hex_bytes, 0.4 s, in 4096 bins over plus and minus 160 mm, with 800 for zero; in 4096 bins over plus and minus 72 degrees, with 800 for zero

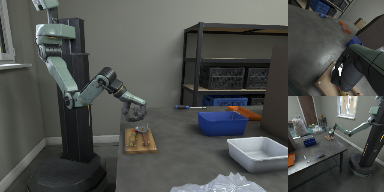R -33 308 801, 9 99 -6, 93 -6 36, 0, tips 22 44 129, 25 68 131, 8 54 76, -14 51 68. Base. Camera 361, 0 22 98, 100 -1 0

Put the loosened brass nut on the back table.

ADD8508FE84C87078BFFF800800800800800800800800800800800800800800800
